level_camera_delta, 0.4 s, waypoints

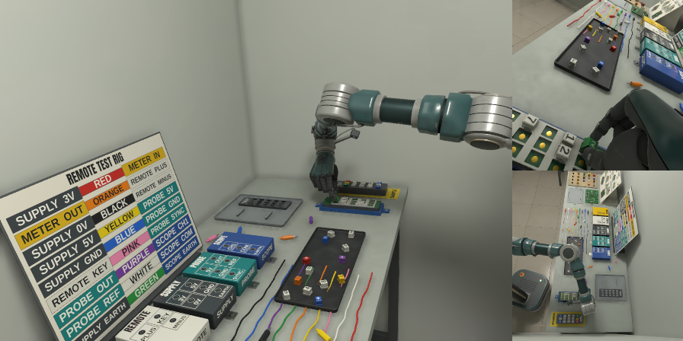R 198 513 1211, 17 97 -15, -45 -6 -89, 1, tips 16 35 124, 16 58 125, 6 45 63, -10 43 56, -22 41 51. Base. Camera 561, -3 32 95, 100 10 0

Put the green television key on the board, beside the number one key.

R500505502500500500499t500511496i502489496m500500500r500500500l500500500 B500500500
